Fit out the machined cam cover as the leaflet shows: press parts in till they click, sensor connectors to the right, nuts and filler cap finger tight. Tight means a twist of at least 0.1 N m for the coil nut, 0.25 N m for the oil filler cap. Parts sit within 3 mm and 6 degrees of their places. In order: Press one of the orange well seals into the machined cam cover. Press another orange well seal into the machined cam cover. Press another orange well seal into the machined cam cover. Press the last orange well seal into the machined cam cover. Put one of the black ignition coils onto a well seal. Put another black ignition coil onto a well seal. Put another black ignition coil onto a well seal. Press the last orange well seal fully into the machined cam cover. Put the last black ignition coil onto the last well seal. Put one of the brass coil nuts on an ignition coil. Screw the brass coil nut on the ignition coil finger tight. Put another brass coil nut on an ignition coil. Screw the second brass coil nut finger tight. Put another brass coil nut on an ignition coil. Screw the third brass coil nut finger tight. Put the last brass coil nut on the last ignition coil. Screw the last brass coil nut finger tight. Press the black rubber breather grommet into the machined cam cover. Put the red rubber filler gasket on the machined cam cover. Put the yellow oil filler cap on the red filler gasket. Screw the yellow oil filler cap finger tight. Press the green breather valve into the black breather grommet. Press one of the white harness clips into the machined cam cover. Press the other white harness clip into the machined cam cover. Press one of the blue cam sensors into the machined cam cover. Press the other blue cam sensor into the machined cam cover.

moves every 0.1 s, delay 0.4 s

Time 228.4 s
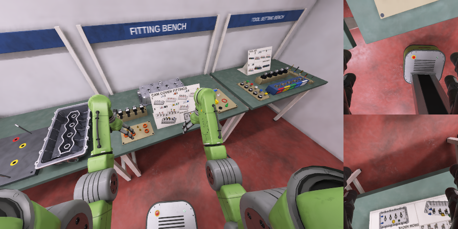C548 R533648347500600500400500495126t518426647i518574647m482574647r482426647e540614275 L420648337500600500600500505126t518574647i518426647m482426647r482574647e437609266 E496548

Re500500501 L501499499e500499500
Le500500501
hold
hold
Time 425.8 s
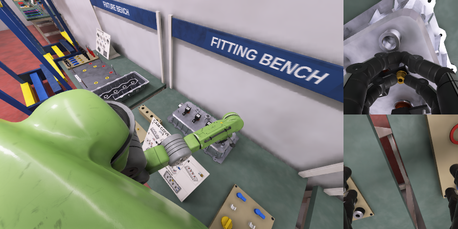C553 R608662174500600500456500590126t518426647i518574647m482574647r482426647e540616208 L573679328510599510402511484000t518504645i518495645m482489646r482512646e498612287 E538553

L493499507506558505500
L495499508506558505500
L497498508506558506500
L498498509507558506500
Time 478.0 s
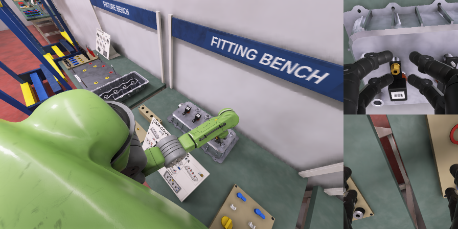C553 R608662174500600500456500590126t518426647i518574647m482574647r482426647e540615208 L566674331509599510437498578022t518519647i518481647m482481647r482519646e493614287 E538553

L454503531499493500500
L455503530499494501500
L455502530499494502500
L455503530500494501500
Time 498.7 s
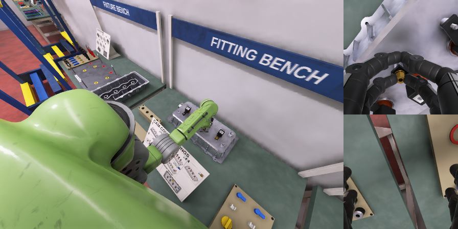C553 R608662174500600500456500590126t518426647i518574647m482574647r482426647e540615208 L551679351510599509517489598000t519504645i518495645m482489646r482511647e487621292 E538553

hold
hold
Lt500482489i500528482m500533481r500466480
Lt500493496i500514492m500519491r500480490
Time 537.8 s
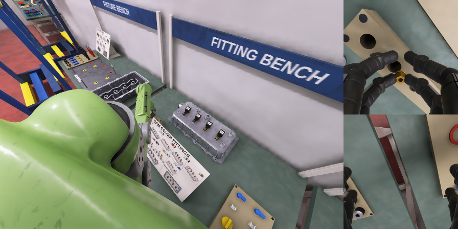C553 R608662174500600500456500590126t518426647i518574647m482574647r482426647e541616207 L456682383499600500400499502007t519512647i518489647m482487647r482513647e460614306 E538553

L549491492500514500500r500492497
L549491489500514499500
L549492485500514499500
L548493483500514499500
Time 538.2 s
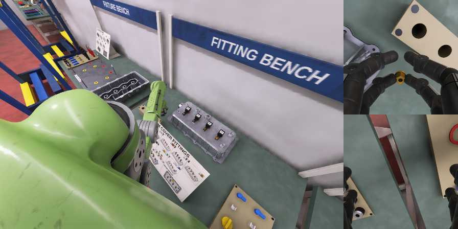C553 R608662174500600500456500590126t518426647i518574647m482574647r482426647e541616207 L478679385499600500403499523007t519512647i518489647m482488647r482512647e467613308 E538553

L547494482500514499500
L546494480500514499500m500509497
L546495480499514499500r500491497
L545495480499514500500
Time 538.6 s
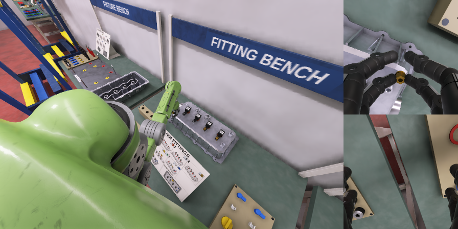C553 R608662174500600500456500590126t518426647i518574647m482574647r482426647e540616207 L500675379499600501410499544007t519512647i518489647m482488647r482512647e475611306 E538553

L543496481500513500500
L534497485500510499500
L523498490500507499500
L511498494500504499500
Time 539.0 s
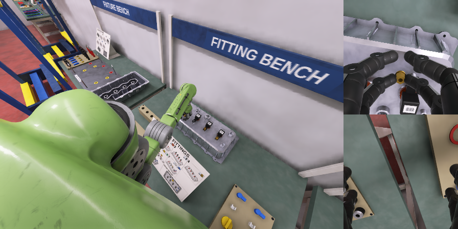C553 R608662174500600500456500590126t518426647i518574647m482574647r482426647e540616208 L521673371499600501422499562007t519512647i518489647m482488647r482512647e482610304 E538553

Lm500510496r500490497
hold
hold
hold
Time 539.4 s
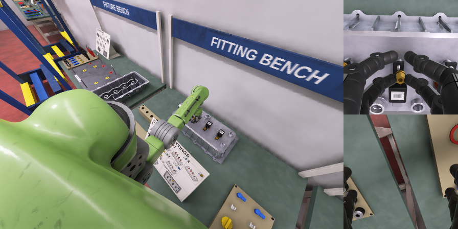C553 R608662174500600500456500590126t518426647i518574647m482574647r482426647e540616208 L534672365499600501431499572007t519512647i518489647m482488647r482512647e488609303 E538553

Lr500490496
L499500500
hold
L498499500m500511496
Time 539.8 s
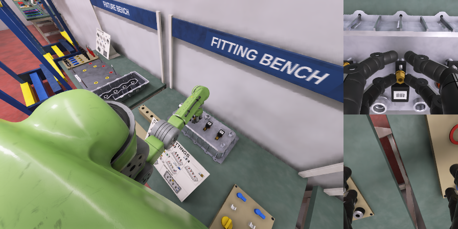C553 R608662174500600500456500590126t518426647i518574647m482574647r482426647e540616207 L535672365500600501431499573007t519512647i518489647m482488647r482512647e488609303 E538553

hold
hold
Lr500490495
L500503499m500511495
L500508499r500489495
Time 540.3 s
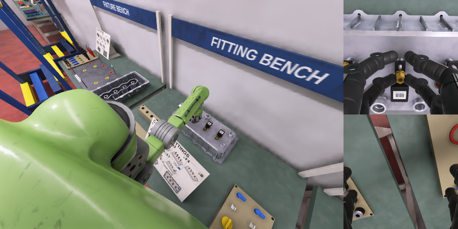C553 R608662174500600500456500590126t518426647i518574647m482574647r482426647e540616207 L534672365500600501431499573007t519512647i518489647m482488647r482512647e488609303 E538553

L499510499
L499510499
L499509499m500511496
L499507499
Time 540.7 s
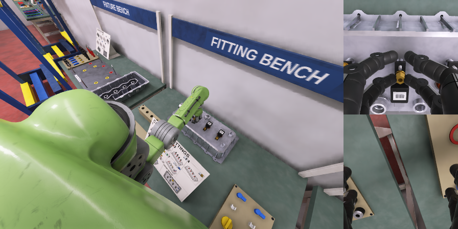C553 R608662174500600500456500590126t518426647i518574647m482574647r482426647e540616208 L535673365500600501431499573007t519512647i518489647m482488647r482512647e488609303 E538553

L499504500m500512496
hold
Lm500512495
L499500499
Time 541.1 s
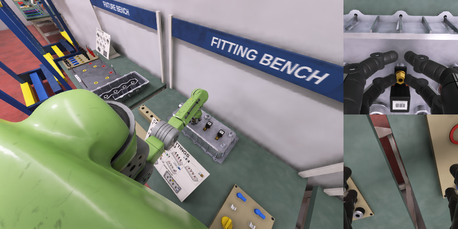C553 R608662174500600500456500590126t518426647i518574647m482574647r482426647e540616207 L534678365500600501431499573007t519512647i518489647m482488647r482512647e488611303 E538553

Lr500488496
L498500501500512500500
L496499503500533500500
L496499506500546500500t500495500i500505500m500503499r500497499
L497499507500550500500m500501500r500499500
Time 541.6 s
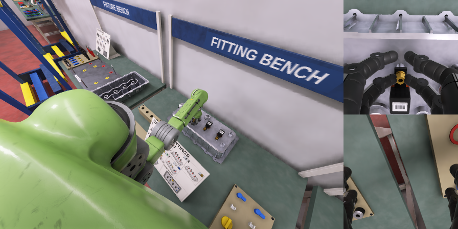C553 R608662174500600500456500590126t518426647i518574647m482574647r482426647e540616208 L535678365500600501431499573007t519512647i518489647m482488647r482512646e488612303 E538553

L498499507502551499500t500495500i500505500m500501500
L499500507505551497500t500498499i500503498m500504498r500495498
L500500506507552497500t500491495i500514493m500516493r500483493
L502499505508551497500t500483490i500525485m500529485r500471485
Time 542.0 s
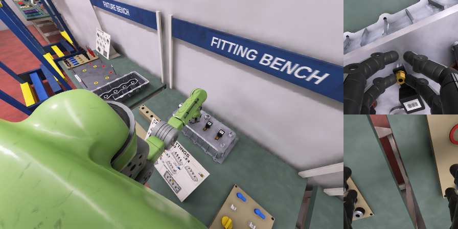C553 R608662174500600500456500590126t518426647i518574647m482574647r482426647e540616208 L534678367500600501477499597002t519509647i518490647m482488647r482513647e488613304 E538553

L502499504507539498500t500486492i500522487m500525487r500474486
L500499501504519499500t500496497i500509494m500513494r500486493
Lt500507500i500494500m500500499r500499498
Lt500510502i500489502m500495501r500503500
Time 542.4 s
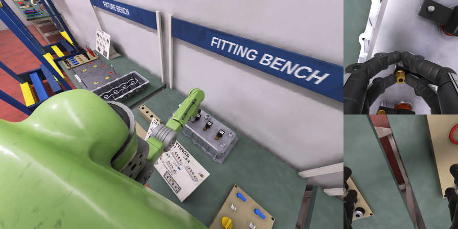C553 R608662174500600500456500590126t518426647i518574647m482574647r482426647e540616207 L534678370506600506552492585000t519506646i518494646m482488646r482513647e486618303 E538553

Lt500509502m500494501r500503500
Lm500495501r500503500
Lt500502500m500498500
L500499500
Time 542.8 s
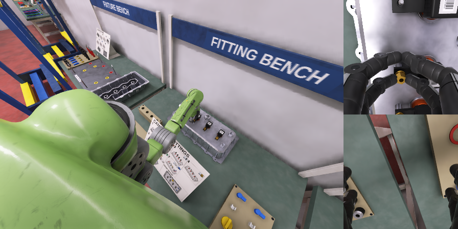C553 R608662174500600500456500590126t518426647i518574647m482574647r482426647e540616207 L534678371509599509572487568000t518509645i518493645m482488646r482514647e485620302 E538553

L499499498499487498500i500499500
L496500495498463496500
L495501492496447494500
L497501490495443494500
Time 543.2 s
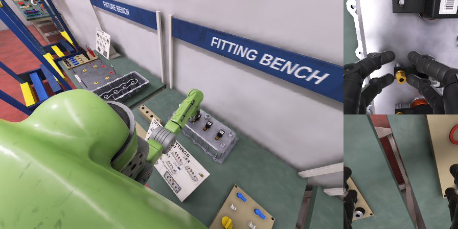C553 R608662174500600500456500590126t518426647i518574647m482574647r482426647e540616208 L534678371509599509572487568015t518516647i518484647m482483647r482516646e485621302 E538553

L499500490494442494500r500499500
L500500491494442494500r500499500
L502500491494442494500
L505500492494442494500
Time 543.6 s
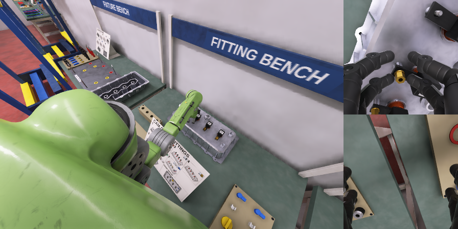C553 R608662174500600500456500590126t518426647i518574647m482574647r482426647e540616207 L533679369511599510521488597016t518516647i518484647m482483647r482517646e483620299 E538553

L506499494494442494500
L507499495494442494500
L507499497494442494500
Re500499500 L508499499494442494500e506495504
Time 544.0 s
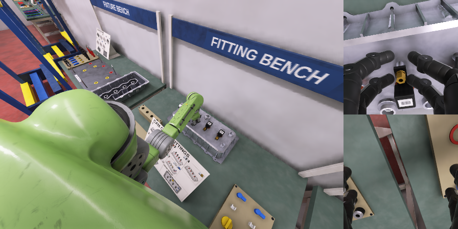C553 R608662174500600500456500590126t518426647i518574647m482574647r482426647e540616208 L534679365510599511437498578016t518516647i518484647m482483647r482516646e482618296 E538553

L508498501494442494500
L507498503494442494500
L505498503495455495500t500495500i500506500m500505500r500495500
L502499501498478497500
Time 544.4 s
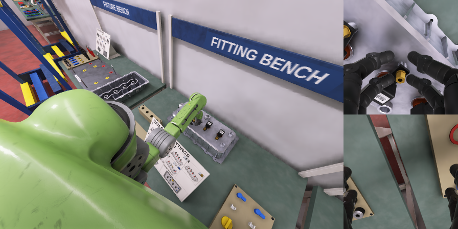C553 R608662174500600500456500590126t518426647i518574647m482574647r482426647e540616208 L538679363509599510400509500016t518516647i518484647m482483647r482516646e484614296 E538553

Lt500495500i500506500m500505500r500495500
Lt500495500i500506500m500501500r500501500
Lt500495500i500506500m500500499r500501500
Lt500495500i500506500
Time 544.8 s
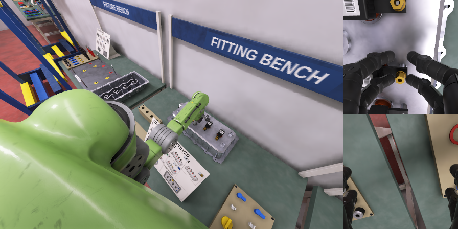C553 R608662174500600500456500590126t518426647i518574647m482574647r482426647e540615208 L541678364509599509427513433012t518514647i518486647m482485647r482514647e486611299 E538553

Lt500498499i500504498m500506498r500495498
Lt500491495i500515492m500518493r500483493
L497499498501513502500t500483489i500526483m500529485r500472485
L494499496504537504500t500477485i500533476m500536478r500465478
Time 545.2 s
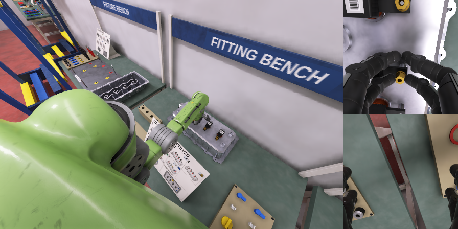C553 R608662174500600500456500590126t518426647i518574647m482574647r482426647e540615208 L541678364510599509428513432000t519508647i518493647m482485647r482514647e486611299 E538553

L491500496505553505500t500478486i500532477r500466479
L490499497506557505500t500479487i500532478
L490499499506558506500
L490499501506558506500
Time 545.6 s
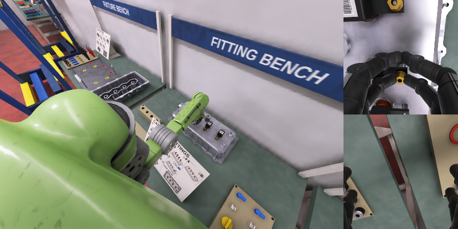C553 R608662174500600500456500590126t518426647i518574647m482574647r482426647e540615207 L540678364509599509418513445000t519505645i518495646m482488646r482511646e486611298 E538553

L491499503506558506500
L492499505506559506500
L494498506506559506500
L496498507506558505500
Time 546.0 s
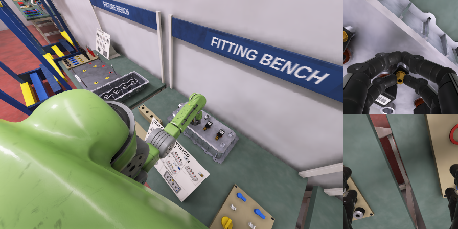C553 R608662174500600500456500590126t518426647i518574647m482574647r482426647e540615207 L536679363509599510404506528000t519505645i518496645m482488646r482511646e483615296 E538553

L497498508506558505500
L499498508507558506500m500533480r500465478
L502498508507558506500
L504497507506558505500
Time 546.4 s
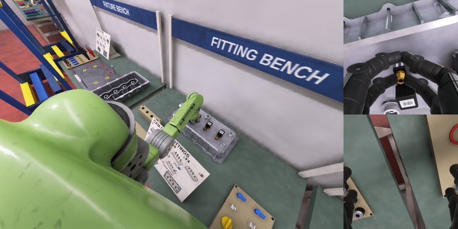C553 R608662174500600500456500590126t518426647i518574647m482574647r482426647e540615207 L534679366510599510462495593000t519505645i518496645m482489645r482512646e482618297 E538553

L503498505505545504500t500482489i500528481m500530483r500468481
L502498502503521502500t500493495i500514491m500517492r500481490
L500499499501505500500t500506500i500495499m500501499r500498498
L500499499t500510502i500488502m500494502r500504500
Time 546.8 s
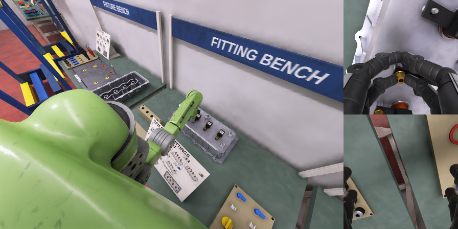C553 R608662174500600500456500590126t518426647i518574647m482574647r482426647e540615207 L534679370510599510548487586000t519505645i518496645m482490645r482512647e484621300 E538553

Lt500509502i500489502m500494502r500504500
Li500492502m500495502
Lm500498500
Lr500501500
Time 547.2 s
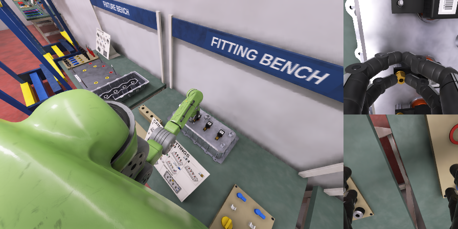C553 R608662174500600500456500590126t518426647i518574647m482574647r482426647e540615207 L534678371510599509572486568000t518509645i518494644m482488645r482514647e485621301 E538553

L498500498499487499500m500501499
L496500494497463496500
L495501491495447495500
L496501491494443494500
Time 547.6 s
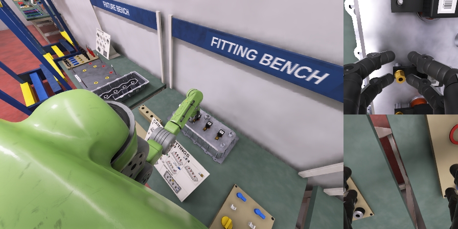C553 R608662174500600500456500590126t518426647i518574647m482574647r482426647e540615208 L535678371511599510572486568016t518516647i518484647m482483647r482516647e485621301 E538553

L499500491494442494500
L501500491494442494500
L503500491494442494500
L504500492494442494500
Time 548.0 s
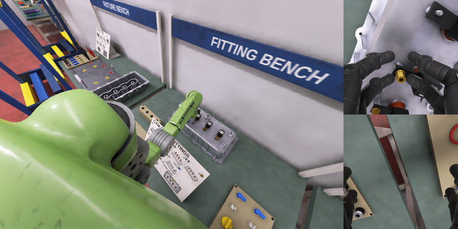C553 R608662174500600500456500590126t518426647i518574647m482574647r482426647e540615208 L533679369510599511521487597016t518516647i518484647m482484646r482517646e483621299 E538553

L506499494494442494500
L507499495494442494500
L507499497494443494500
L508499499494442494500
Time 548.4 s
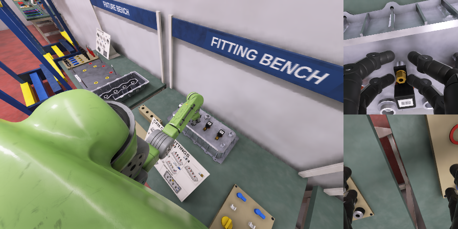C553 R608662174500600500456500590126t518426647i518574647m482574647r482426647e540615208 L534679365510599511437498578016t518516647i518484647m482484646r482517646e482618296 E538553

L508498501494442494500
L507498503494442494500
L505498503496455495500t500495500i500505500m500504500r500495500
L502498501498478497500
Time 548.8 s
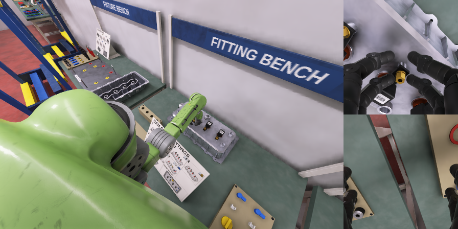C553 R608662174500600500456500590126t518426647i518574647m482574647r482426647e540615208 L538679363509599510400509501016t518516647i518484647m482484646r482517646e484615296 E538553

Lt500495500i500505500m500504500r500495500
Lt500495500i500505500m500499500r500498500
Lt500495500i500505500m500499500r500500499
Lt500495500i500505500
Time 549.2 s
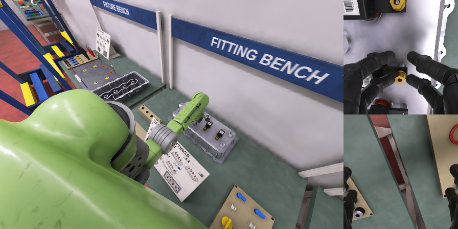C553 R608662174500600500456500590126t518426647i518574647m482574647r482426647e540615207 L541678364509599510427513433011t518514647i518486647m482485646r482515647e486611298 E538553

Lt500498499i500503498m500504498r500496498
Lt500492496i500514493m500516494r500484494
L497500498501513502500t500484490i500525484m500528486r500472486
L494500496504537504500t500478486i500532478m500535479r500465479
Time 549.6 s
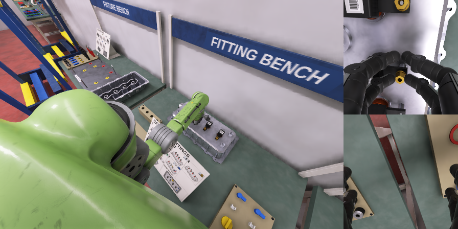C553 R608662174500600500456500590126t518426647i518574647m482574647r482426647e540615208 L541678364510599509428514432000t519507647i518492647m482485647r482513647e486610299 E538553

L492500496505553505500
L490500498506557505500
L490500500506558505500
L491500501506559506500
L492500503506558506500
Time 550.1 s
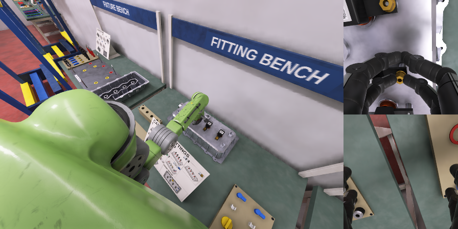C553 R608662174500600500456500590126t518426647i518574647m482574647r482426647e540615207 L540678364509599510412513454000t519505645i518495645m482488646r482511646e485612297 E538553

L493499505506558506500
L494499506506559506500
L496499507506558506500m500533480
L497498508506558506500
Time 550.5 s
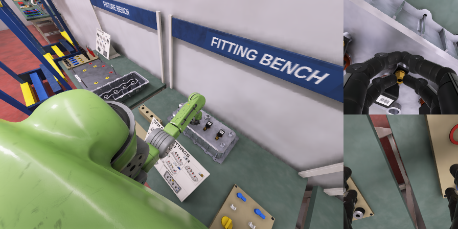C553 R608662174500600500456500590126t518426647i518574647m482574647r482426647e540615208 L536679364510599510408505540000t519505645i518495645m482488646r482511646e483615296 E538553

L499498508507558505500r500465478
L501498508507558505500
L503498507506558506500m500532481
L503498505505545504500
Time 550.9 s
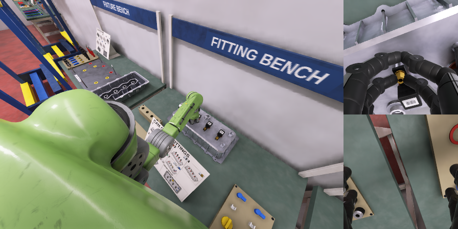C553 R608662174500600500456500590126t518426647i518574647m482574647r482426647e540615208 L533679367510599510473493596000t519505645i518495645m482489645r482511646e483618298 E538553

L502498501503522502500
L500499499
hold
hold
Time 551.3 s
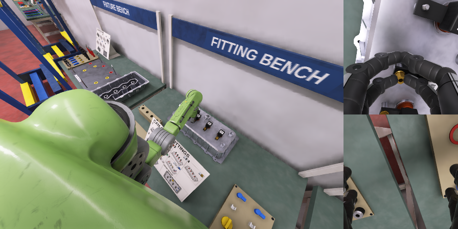C553 R608662174500600500456500590126t518426647i518574647m482574647r482426647e540615207 L534679370510599509558486580000t519505645i518495645m482489645r482512646e484620301 E538553

Lt500482489i500528482m500529484r500468481
Lt500493495i500513492m500516493r500481490
Lt500506500i500496500m500501500r500498498
Lt500511502i500489502m500495502r500504500
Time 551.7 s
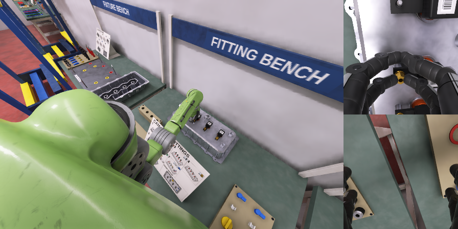C553 R608662174500600500456500590126t518426647i518574647m482574647r482426647e540615207 L535678371510599510573486567000t519505645i518495645m482489645r482512646e485621301 E538553

Lm500494502r500504500
Li500492502m500494502r500503500
Lm500497501
Lm500499500r500501500
L498499498499487498500m500501500
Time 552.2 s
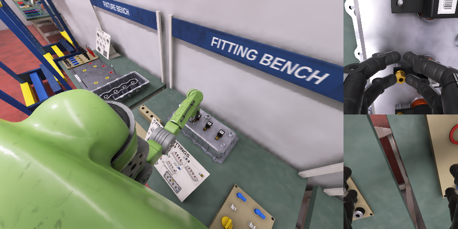C553 R608662174500600500456500590126t518426647i518574647m482574647r482426647e540615208 L535678371510599510572486567007t518513646i518489645m482486646r482515647e485621301 E538553

L496500495496463496500
L495501492494447495500
L497501491494443494500
L499500491495442494500
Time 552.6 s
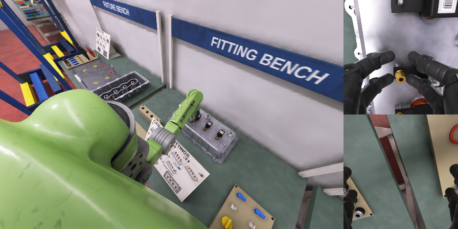C553 R608662174500600500456500590126t518426647i518574647m482574647r482426647e540615208 L535678371510599510571485569016t519516647i518484647m482483647r482516646e484621301 E538553

L501499491494442495500
L503500491494442494500
L504500492494442494500
L505499494494442494500
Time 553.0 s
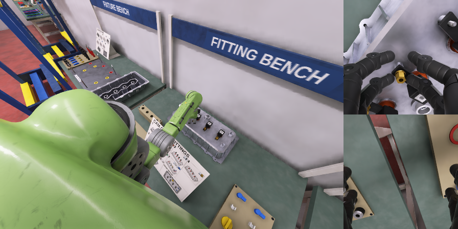C553 R608662174500600500456500590126t518426647i518574647m482574647r482426647e540615208 L533679368511599510500490599016t519516647i518484647m482484647r482516646e483620298 E538553

L507499495494442494500
L508499497494442494500
L508498499494442494500
Re500499500 L508498501494442494500e506495505
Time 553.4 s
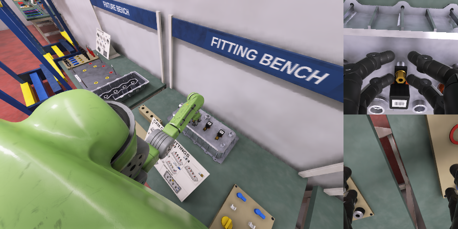C553 R608662174500600500456500590126t518426647i518574647m482574647r482426647e540615208 L535679364510599510422501563016t518516647i518484647m482484647r482516646e482617296 E538553

L507498503494442494500
L505499503496455495500t500494500i500505500m500506500r500496500
L502499501498478498500
Lt500494500i500505500m500506500r500495500
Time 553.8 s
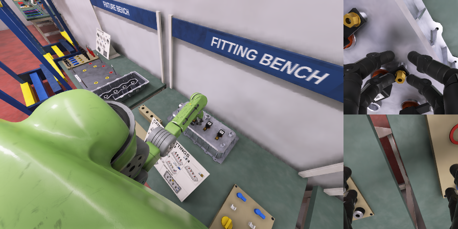C553 R608662174500600500456500590126t518426647i518574647m482574647r482426647e540615208 L539679363509599510403511478016t519516647i518484647m482484647r482516646e484613297 E538553

Lt500494500i500506500m500501499r500495500
Lt500494500i500505500m500500499r500500499
Li500506500r500501500
L497500498502514501500t500497498i500505498m500508497r500494498
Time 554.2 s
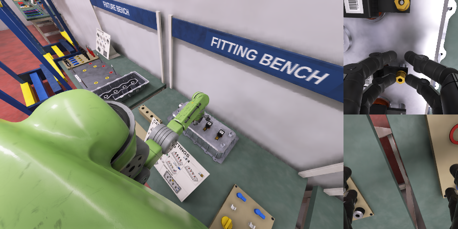C553 R608662174500600500456500590126t518426647i518574647m482574647r482426647e540615208 L541678364509599509428513432007t519511647i518488647m482487648r482514647e486611299 E538553

L494500497504537503500t500490494i500515492m500520492r500482493
L491500496505553505500t500482489i500527483m500531484r500470485
L490501497506558506500t500477485i500533477m500538477r500464478
L490500499506558506500
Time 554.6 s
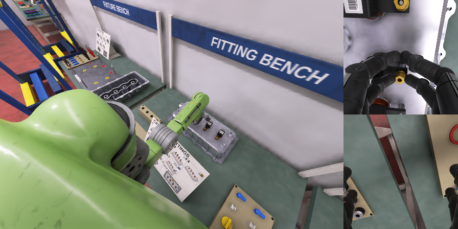C553 R608662174500600500456500590126t518426647i518574647m482574647r482426647e540615208 L541678364509599509426513434000t519506647i518492648m482486647r482514647e486611299 E538553

L490500501505558506500i500532478m500537477
L491499503505558506500
L492499505506558506500
L494499506506558505500
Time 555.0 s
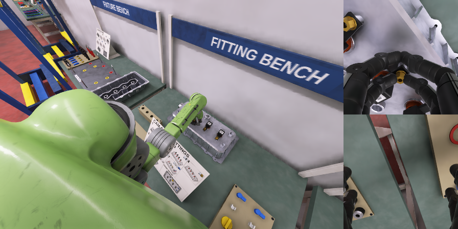C553 R608662174500600500456500590126t518426647i518574647m482574647r482426647e540615208 L537679363510599510401509507000t519504645i518495646m482488647r482511646e484615296 E538553

L495498507506559505500
L497498508507559506500
L499498509507558506500m500535478r500464477
L501498508506558506500
